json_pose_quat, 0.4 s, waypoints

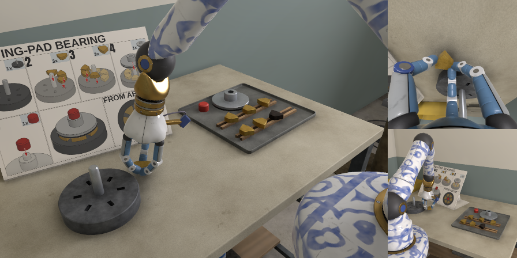R 543 208 33, 10 21 -97, -77 63 6, 18, tips 0 -40 146, 6 2 146, -4 1 144. Base. Camera 27 452 479, 67 -52 -53, -62 -78 -3
{"arm": {"position": [0.543, 0.208, 0.033], "rotation": [0.088, -0.422, 0.899, 0.073], "gripper": 0.018, "thumb": [0.000, -0.040, 0.146], "index": [0.006, 0.002, 0.146], "middle": [-0.004, 0.001, 0.144]}, "base": [0.000, 0.000, 0.000]}

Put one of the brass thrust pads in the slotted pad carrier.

{"arm": {"position": [0.543, 0.207, 0.104], "rotation": [0.090, -0.396, 0.911, 0.071], "thumb": [0.000, -0.025, 0.142], "index": [-0.012, -0.006, 0.133], "middle": [0.010, -0.006, 0.134]}}
